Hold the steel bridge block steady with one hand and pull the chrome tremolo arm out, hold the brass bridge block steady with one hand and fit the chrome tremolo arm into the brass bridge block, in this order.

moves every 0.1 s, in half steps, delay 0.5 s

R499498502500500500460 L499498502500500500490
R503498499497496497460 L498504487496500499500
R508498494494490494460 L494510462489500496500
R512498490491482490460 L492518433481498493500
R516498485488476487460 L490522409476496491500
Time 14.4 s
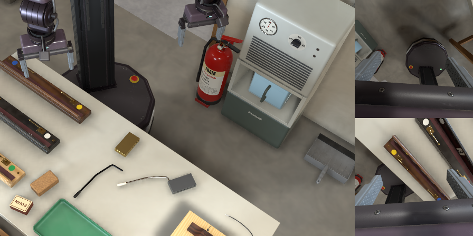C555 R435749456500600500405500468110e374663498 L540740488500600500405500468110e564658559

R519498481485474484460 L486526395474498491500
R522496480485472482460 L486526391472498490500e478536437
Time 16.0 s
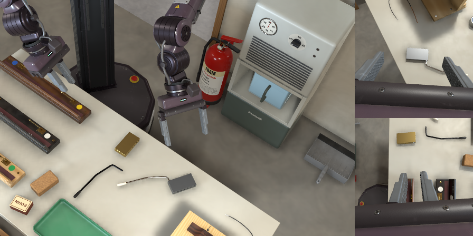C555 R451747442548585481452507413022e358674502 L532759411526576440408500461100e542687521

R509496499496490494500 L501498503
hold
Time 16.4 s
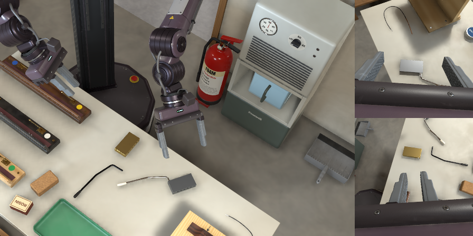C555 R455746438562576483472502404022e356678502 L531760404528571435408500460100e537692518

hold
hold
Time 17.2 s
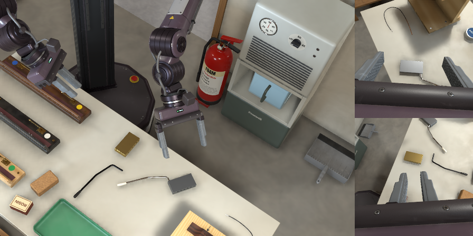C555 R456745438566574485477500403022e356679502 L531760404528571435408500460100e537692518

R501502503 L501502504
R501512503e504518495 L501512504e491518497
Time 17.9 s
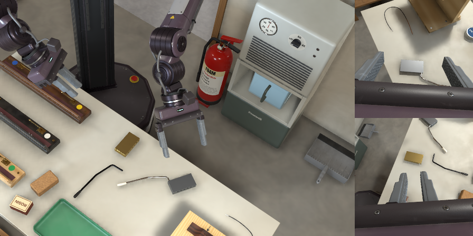C555 R457746438566574485477500403022e356679502 L531761405528571435408500460100e538692518

R501540503e506542496 L502540505e492550497
R501542503e506544496 L501540504e493550495
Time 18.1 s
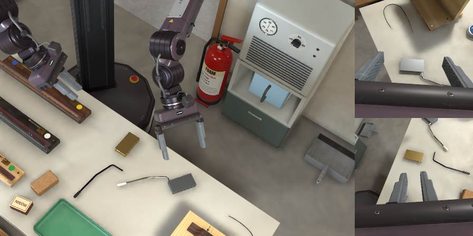C555 R456750438566574485477500403022e356683502 L531765405528571435408500460100e537695518

R501542503e504544495 L501544503e493552495
R501538503e504540495 L501538503e492546497
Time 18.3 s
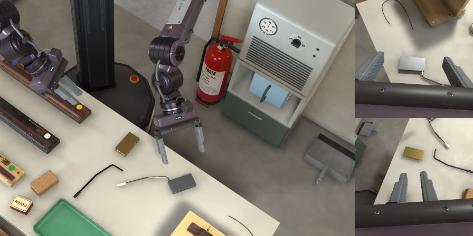C555 R456755438566574485477500403022e356688501 L531770405528571435408500460100e537700518

R501526503e505534498 L501524504e492538497
Re505520498 L501508504
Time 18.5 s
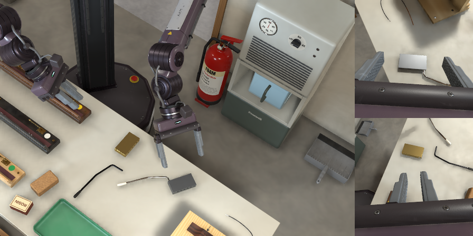C555 R456760438566574485477500403022e356692501 L531775405528571435408500460100e537705518

L502500505
hold
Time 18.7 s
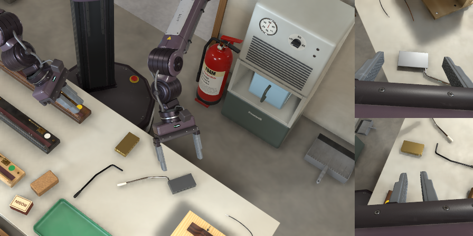C555 R457765438566574485477500403022e356697501 L531780405528571435408500460100e537710518

hold
hold
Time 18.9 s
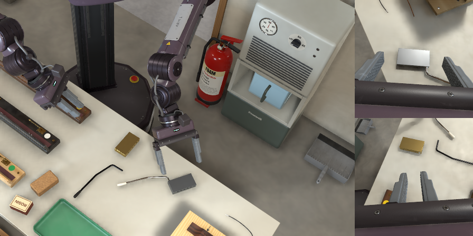C555 R457770438566574485477500403022e356702501 L531785405528571435408500460100e537715518

L503518492
L505538485
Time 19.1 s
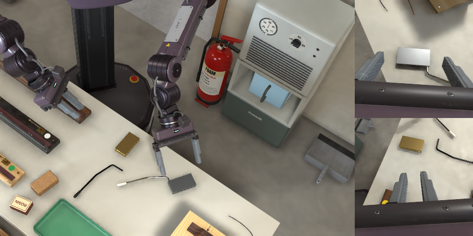C555 R457770438566574485477500403022e356705502 L531785405528571435408500460100e537717518

L509548482
L509546482
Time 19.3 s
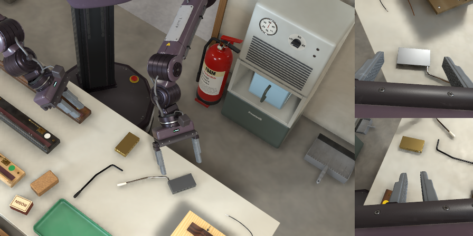C555 R457770438566574485477500403022e356705502 L531785405528571435408500460100e537717519

L507540487
R501498504 L505530493
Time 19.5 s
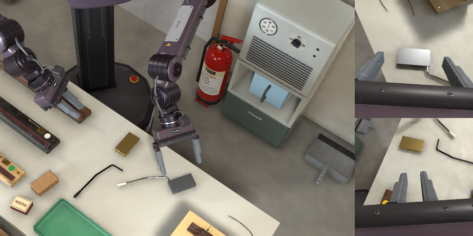C555 R457770438566574485477500403022e356705502 L532785404528570435408500460100e537717518

L505516498
hold
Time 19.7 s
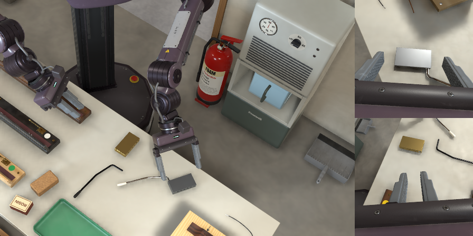C555 R456770438566574485477500403022e356705502 L532791402528571435408500460100e535720517

hold
hold
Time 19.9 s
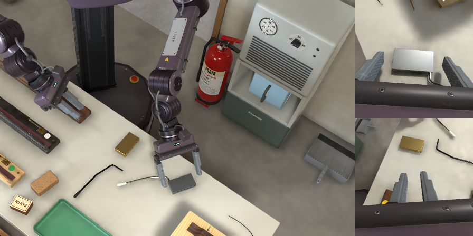C555 R457770438566574485477500403022e356705502 L533796400528571435408500460100e532725516

L502498505500500500460
L502498505500500500460
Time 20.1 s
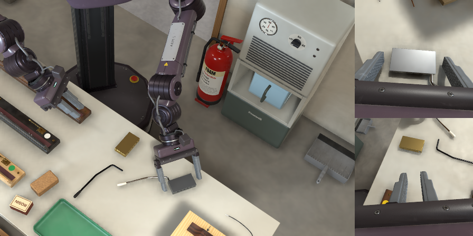C555 R457770438566574485477500403022e356705502 L533799398528571435408500460100e530728515

L502498507500500500460
hold
L501498504
L501498504500500500460
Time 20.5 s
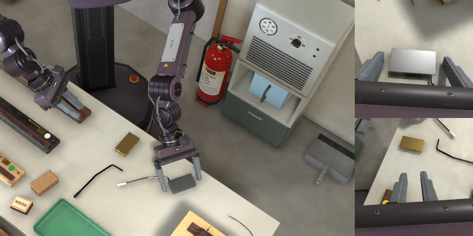C555 R456770438566574485477500403022e356705502 L533799398528571435408500460100e529729515

L501500504500500500460
L501500504499500502490
L501500504499500502490
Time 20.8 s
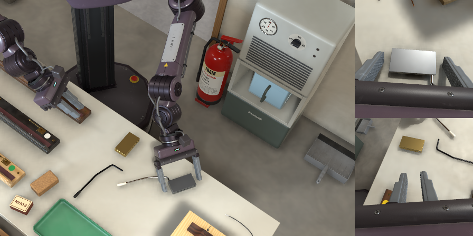C555 R456770438566574485477500403022e356705502 L534799398528571435408500460100e530729515

L501500504500500500490
hold
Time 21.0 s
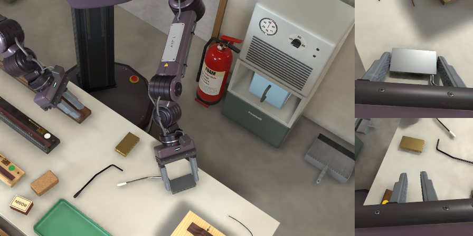C555 R457770438566574485477500403022e356705502 L534799398528571435408500460075e529729515

hold
hold
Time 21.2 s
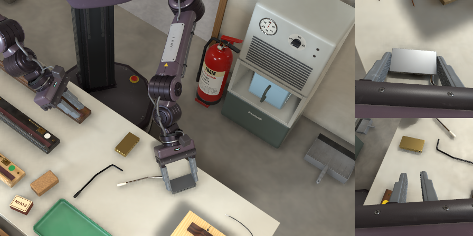C555 R457770438566574485477500403022e356705502 L534799398528571435408500460075e529729515

hold
L497478508
